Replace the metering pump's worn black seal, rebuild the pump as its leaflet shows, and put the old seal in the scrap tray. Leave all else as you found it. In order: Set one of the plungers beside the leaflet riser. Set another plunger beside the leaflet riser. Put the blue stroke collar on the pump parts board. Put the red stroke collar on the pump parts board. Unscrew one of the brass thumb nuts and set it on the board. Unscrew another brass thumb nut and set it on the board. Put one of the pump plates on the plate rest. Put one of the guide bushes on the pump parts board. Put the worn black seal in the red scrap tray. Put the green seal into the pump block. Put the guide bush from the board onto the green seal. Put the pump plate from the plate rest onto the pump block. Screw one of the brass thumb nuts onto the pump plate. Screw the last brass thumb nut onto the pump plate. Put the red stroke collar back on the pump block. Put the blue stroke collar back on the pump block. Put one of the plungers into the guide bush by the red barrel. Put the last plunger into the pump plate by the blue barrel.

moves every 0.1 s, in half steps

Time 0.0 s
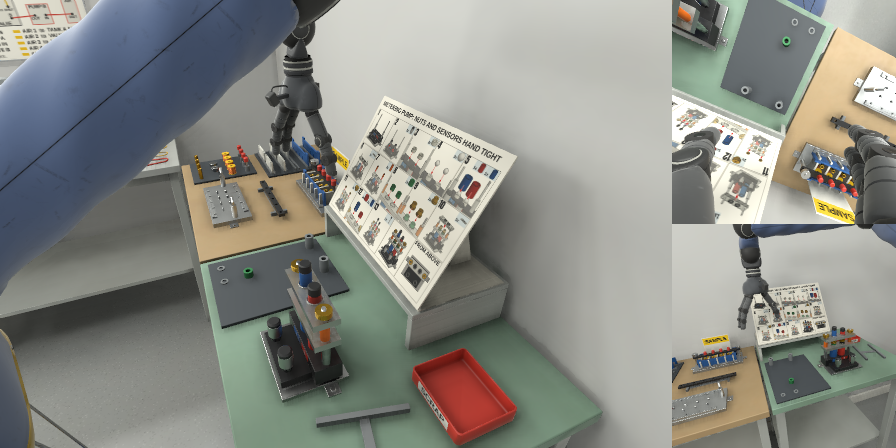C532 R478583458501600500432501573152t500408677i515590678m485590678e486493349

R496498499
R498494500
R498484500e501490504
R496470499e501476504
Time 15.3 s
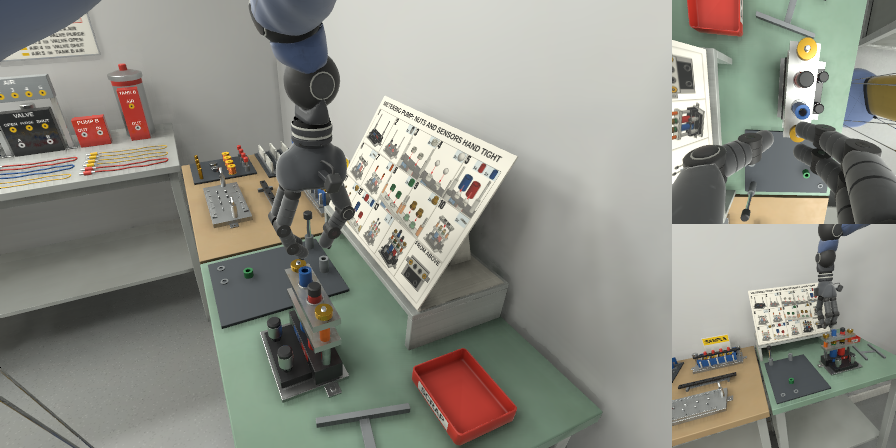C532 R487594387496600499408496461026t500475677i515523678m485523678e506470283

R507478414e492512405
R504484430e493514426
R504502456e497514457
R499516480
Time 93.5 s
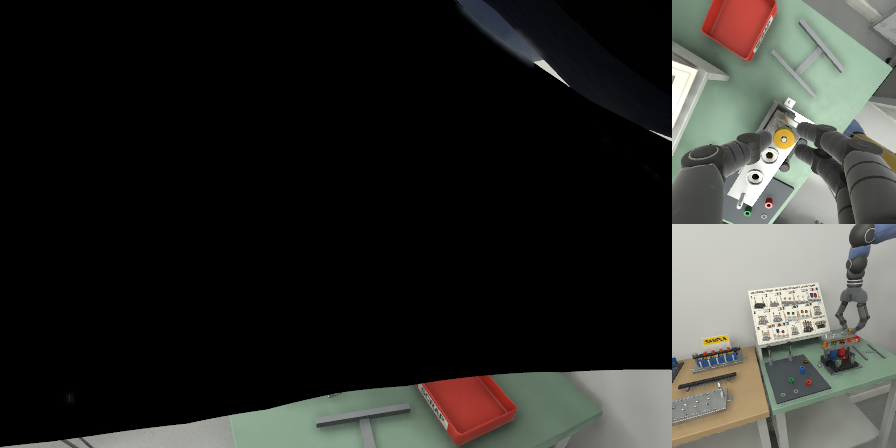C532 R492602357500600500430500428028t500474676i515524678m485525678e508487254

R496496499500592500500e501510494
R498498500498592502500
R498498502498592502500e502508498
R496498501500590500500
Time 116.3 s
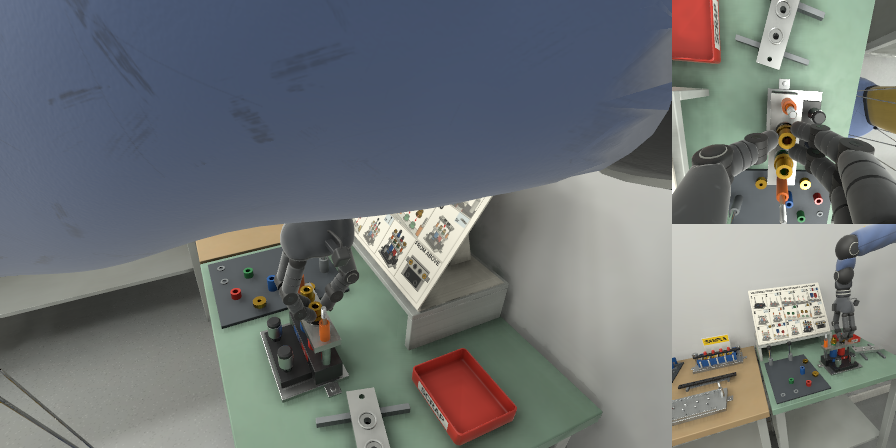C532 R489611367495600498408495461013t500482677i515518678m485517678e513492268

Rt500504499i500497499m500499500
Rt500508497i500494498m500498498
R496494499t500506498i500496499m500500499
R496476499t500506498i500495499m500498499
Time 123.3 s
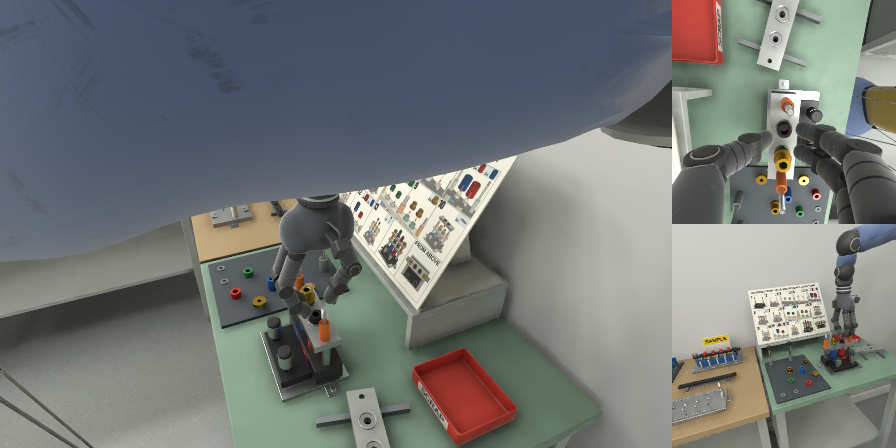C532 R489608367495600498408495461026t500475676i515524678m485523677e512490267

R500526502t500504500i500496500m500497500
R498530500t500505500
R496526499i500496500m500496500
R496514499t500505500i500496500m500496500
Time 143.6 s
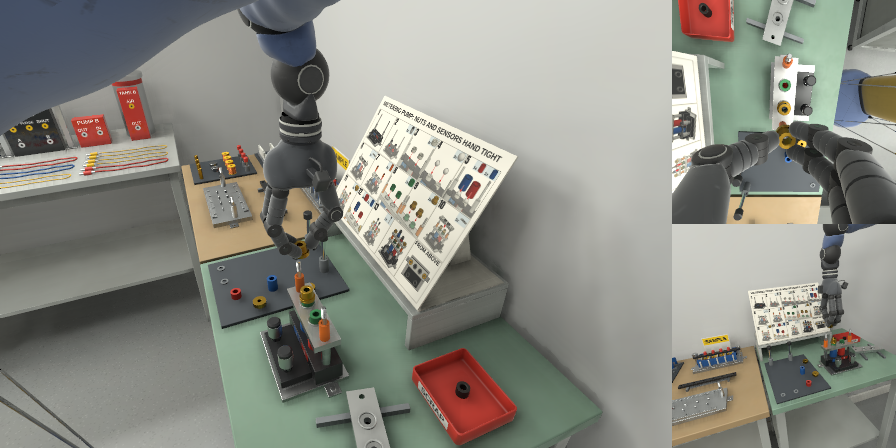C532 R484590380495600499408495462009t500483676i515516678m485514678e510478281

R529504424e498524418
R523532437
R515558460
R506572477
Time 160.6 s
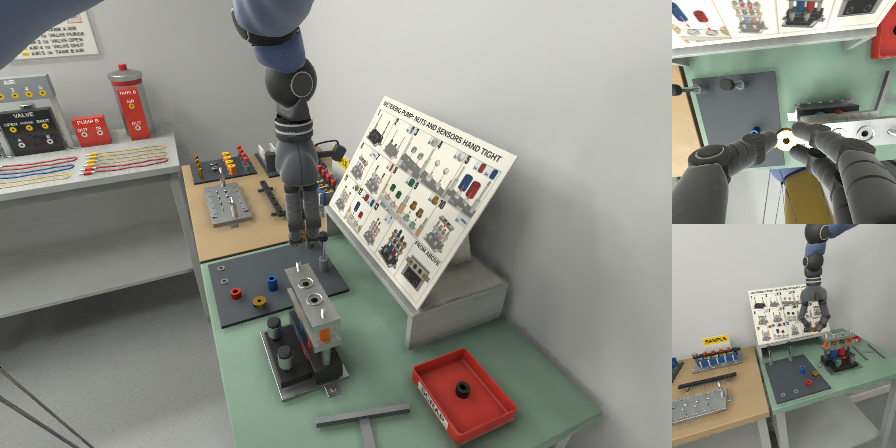C532 R481596398500600499533500405015t500481676i515518678m485518678e505466301

R492488474501404496500e492484474
R495490473500404498500e492486474
R495490473498404498500e495486473
R493488472499404496500e494488475
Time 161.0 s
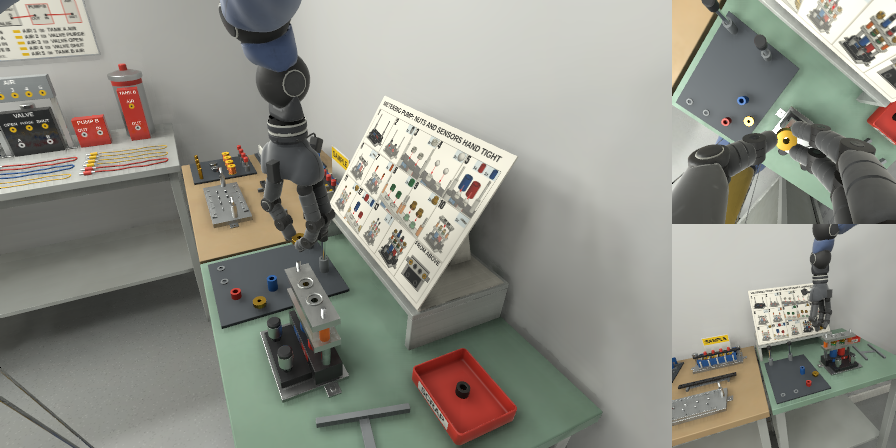C532 R480594392502600500588498453015t500481676i515518678m485518678e503462296

R492490474499406496500e492488474
R492496476499410496500
R493506481498430498500e512520480
R496516487498456498500e523542486
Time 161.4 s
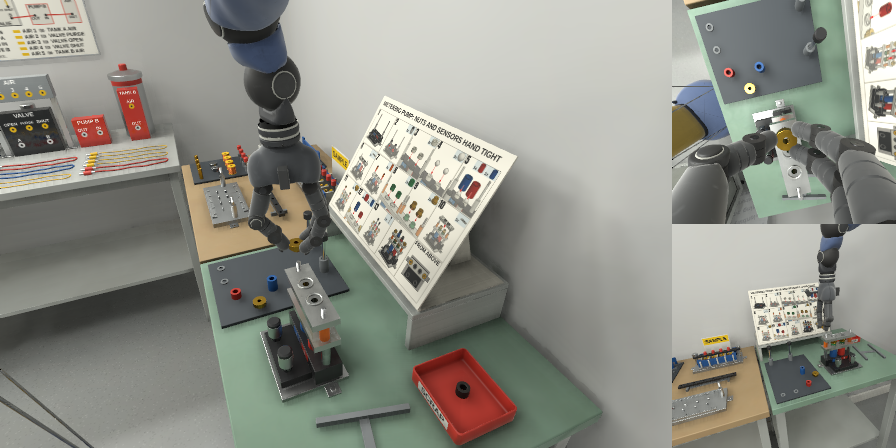C532 R479594387504600501599496516015t500481676i515518678m485518678e503461291

R499514494498480498500e520534489
Re509514495
hold
R494496501500500500500
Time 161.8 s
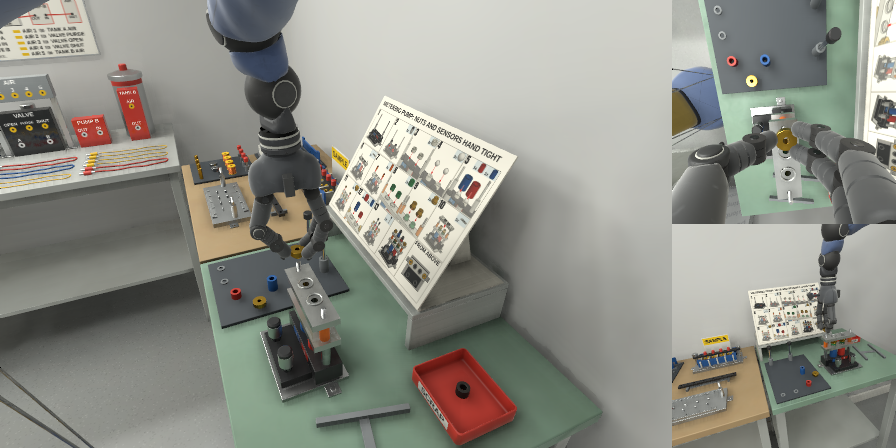C532 R480596386505600501597495524015t500481676i515518678m485518678e505465291

hold
R498498500
R500506498e509518495
R498514498e515532494
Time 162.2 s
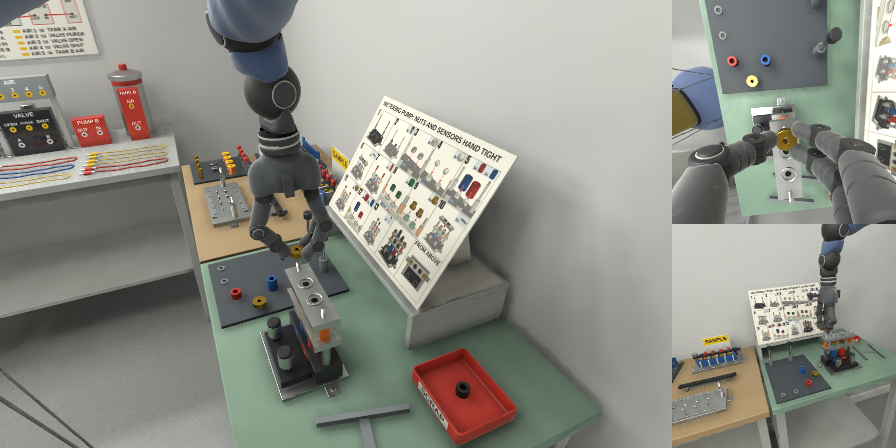C532 R480597386505600501597495525015t500481676i515518678m485518678e505466291

R498516500e519538495
R498514500e517534495
Re511522496
hold
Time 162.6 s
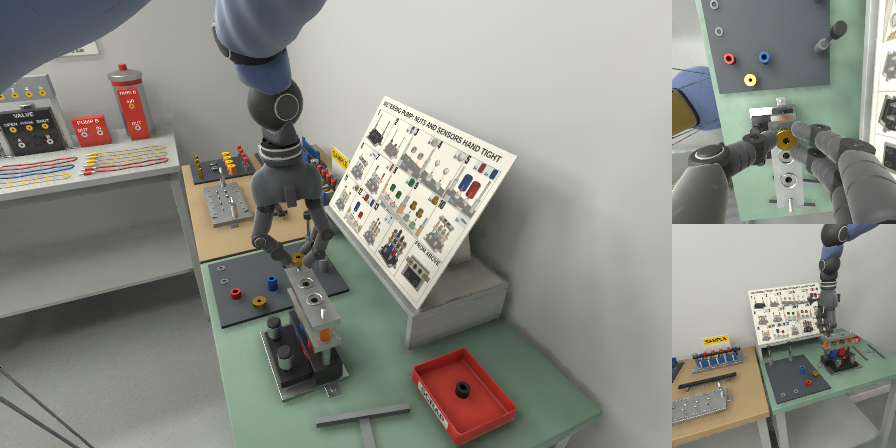C532 R480600386505600501597495525015t500481676i515518678m485518678e508472290

hold
R496498499
hold
hold
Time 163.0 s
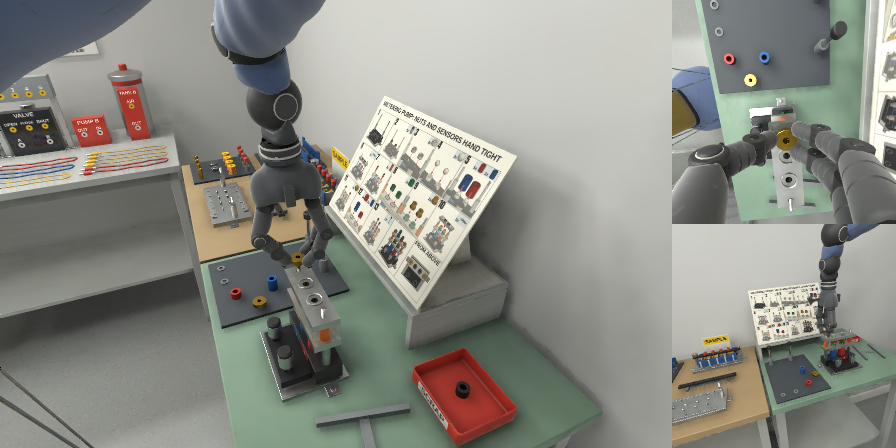C532 R480600386505600501597495525015t500481676i515518678m485518678e508472290

R498504502t500513495
R496510501
R496510499
R496508499500504500500
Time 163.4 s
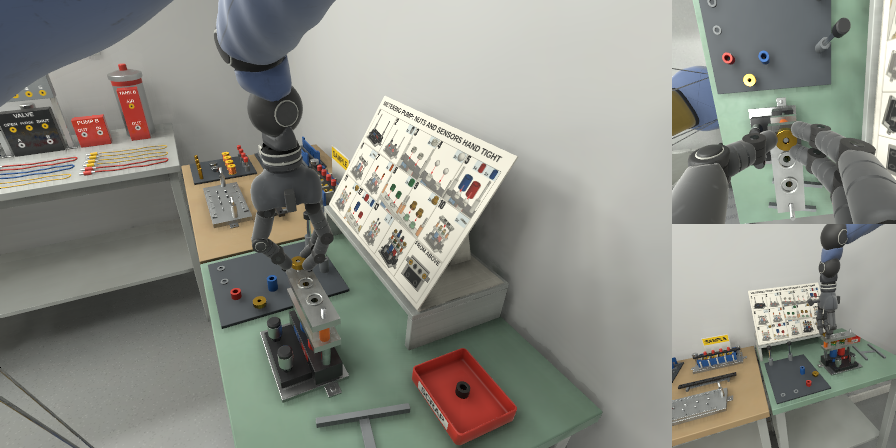C532 R480603386505600501597495524015t500480676i515518678m485518678e509473291

R496504501500528500500t500512495i500489496m500490496
R498500502500554500500
R498500502500576500500e500506512
R498498502498588500500
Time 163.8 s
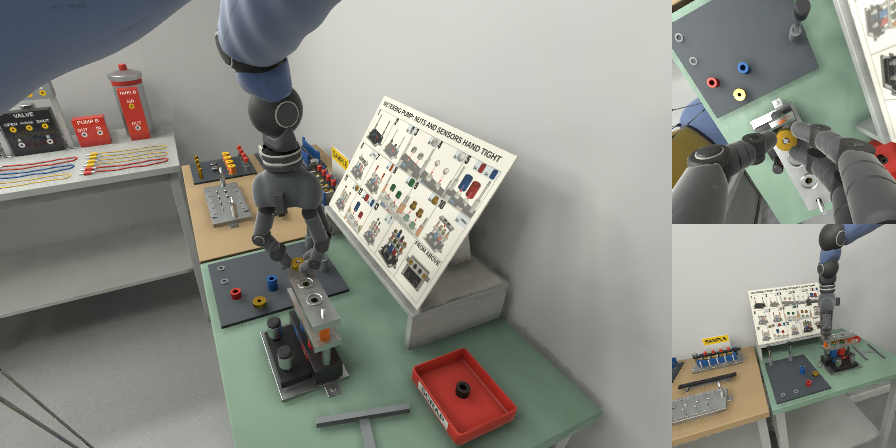C532 R480603386505600499598495479015t500480676i515518678m485517677e509474293

R498498502498594500500
R498500502500596500500e505514505
R498498502500598500500
R500498500498598500500
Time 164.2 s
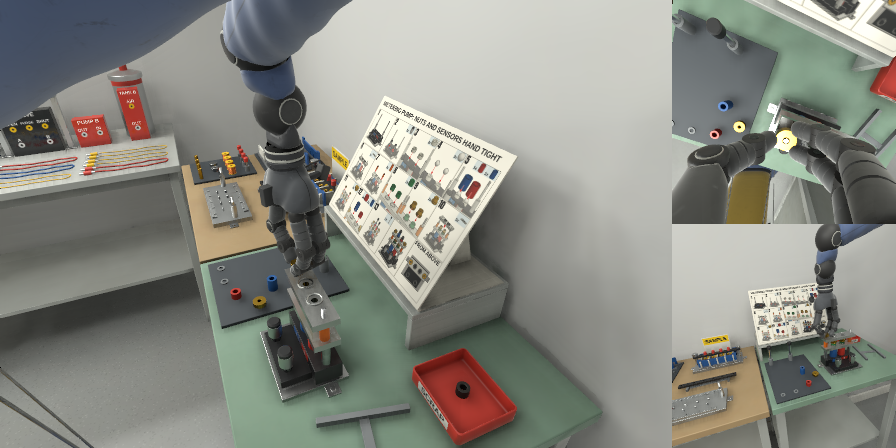C532 R480603387503600496558495419015t500480676i515518678m485517677e510476295

R500498500498596500500e506516499
R500498500500596500500
R500498500500596500500e508520487
R500498500498596500500
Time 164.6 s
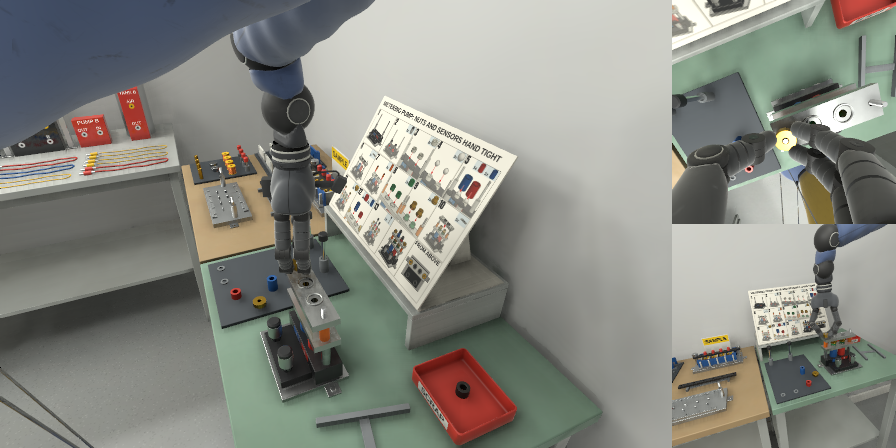C532 R480603387499600495488495401015t500480676i515517678m485517677e511479294

R500498500498596500500e508520487
R498498498500598500500e505518481
R498498498500598500500
R498498498500596500500e508524475
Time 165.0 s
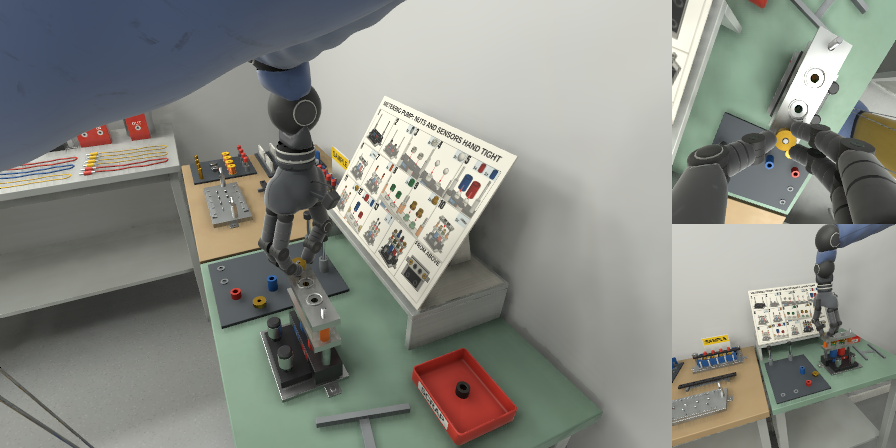C532 R481603387496600497424495436015t500480676i515517678m485517677e513483291

R498498498498594500500
R498498498498594502500e506518479
R496498497500592502500
R497498495500592500500e504520474
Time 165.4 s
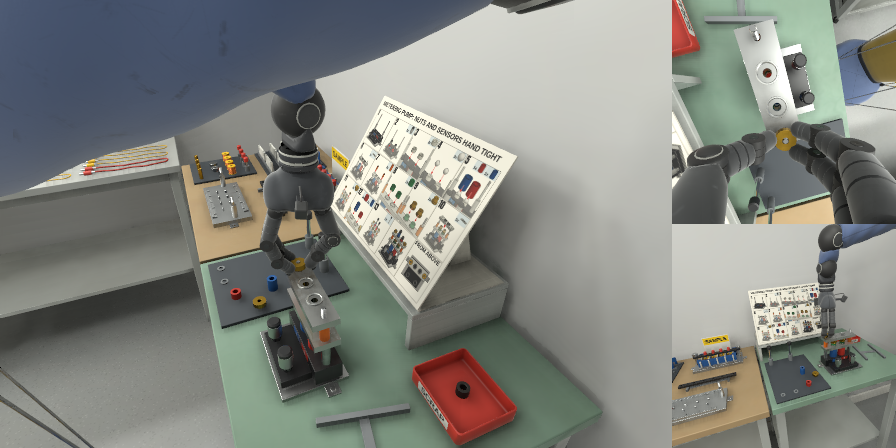C532 R481603386495600500400495502015t500480676i515517678m485517677e514487286

R497498495500592500500
R496498497500592500500e504518478
R494498497498592500500
R494496497498592500500e502510490
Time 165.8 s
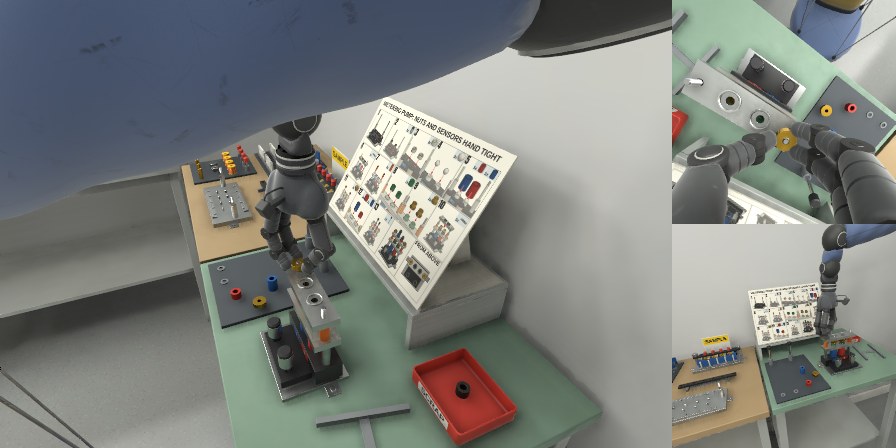C532 R481603386496600503426495567015t500480676i515518678m485517677e514489283

R494498497500590500500
R494498497500588500500e502512488
R494496499500588502500
R494496499500590502500e500506498
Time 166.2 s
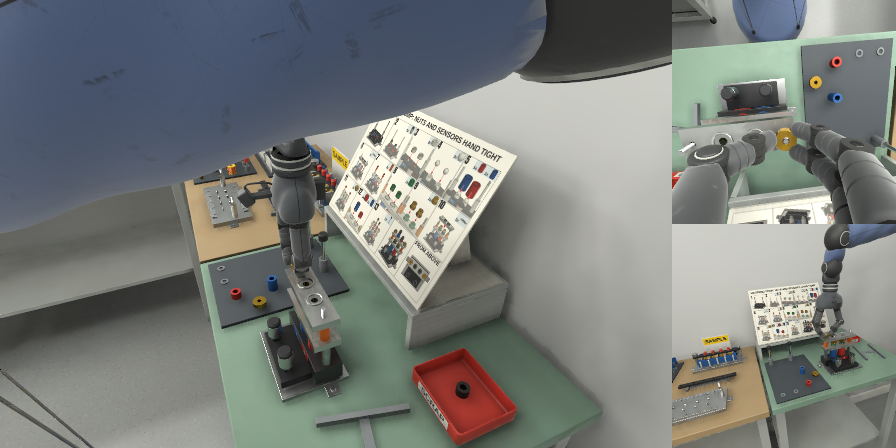C532 R480603386499600505485495599015t500480676i515518678m485517677e515491282

R494498499500590500500
R494498499498588500500
R494496501498584500500t500507498i500494498m500495499e498488510
R494498501500576500500t500501500i500499500m500499500e490466512
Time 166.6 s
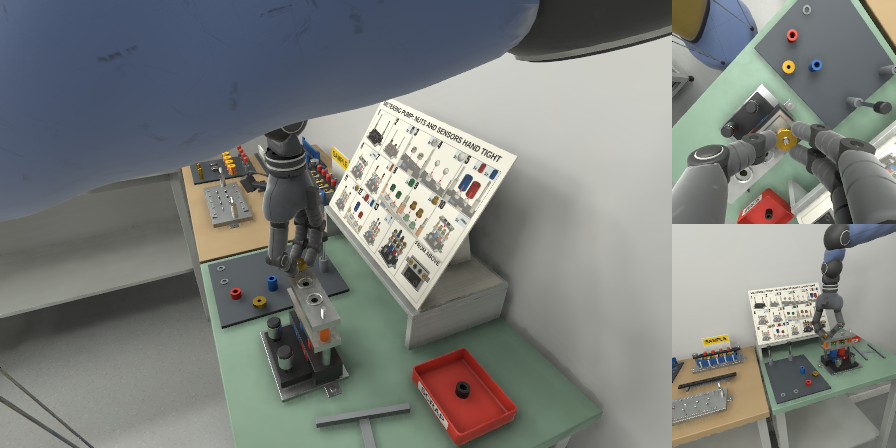C532 R480603386502600504549495587016t500480676i515518678m485518678e515490284

R494498501500556500500t500499500i500501500m500501500
R496496499500526500500t500497500i500503500m500502500
R498498500t500496500i500504500m500503500
R498498500500500500500
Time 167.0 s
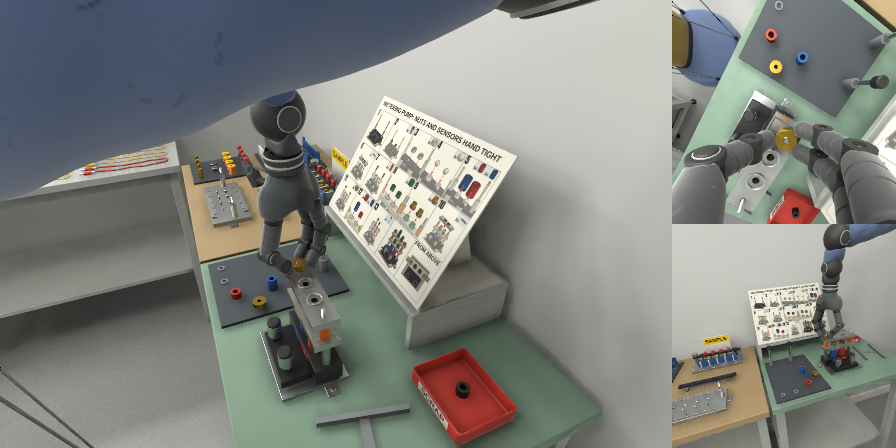C532 R480603386503600504564495577023t500476676i515522678m485521678e514487285

Rt500499500m500502500
R496496501500498500500t500499500i500503500m500503500
R498494502498476500500t500499500
R498492502498450502500t500498500e496494499
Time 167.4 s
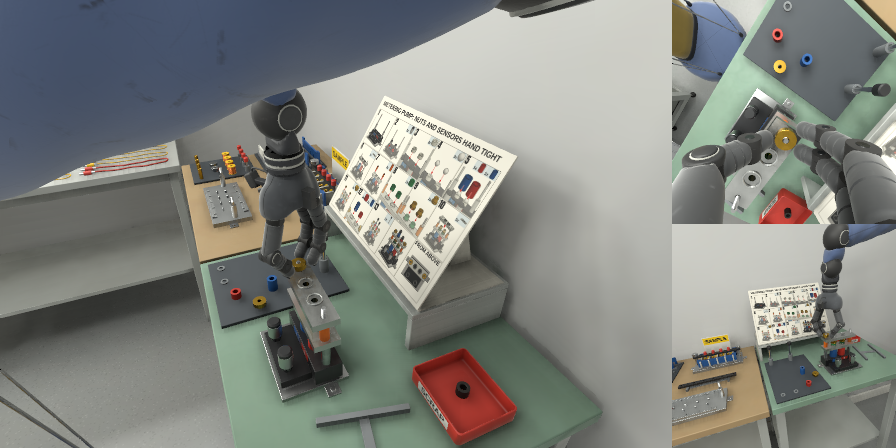C532 R480603386502600503553496584027t500475676i515525678m485524678e514487286

R498492502498428502500e496492497
R500494502498416500500m500501500e498496500
R500494502498412500500
R498496502496410499500e499494508
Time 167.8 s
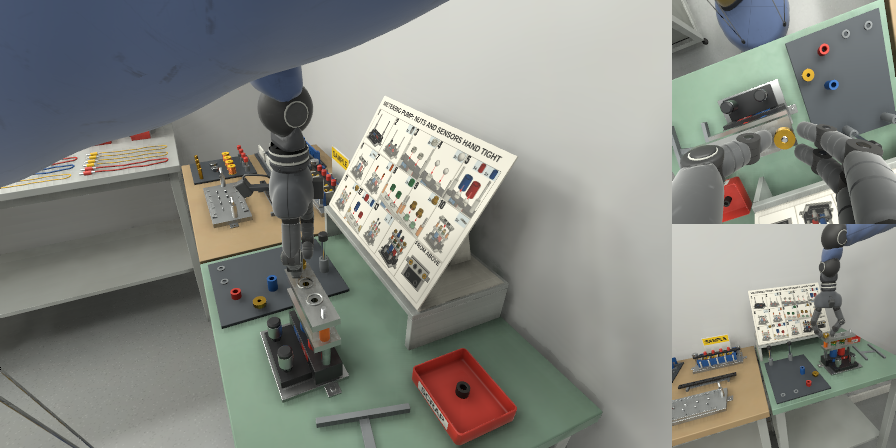C532 R480602386500600502492498600029t500474676i515525678m485525678e513485286

R498496502496408499500
R498496502498408498500e497490508
R496498501500408498500
R496496499500406500500e499496496
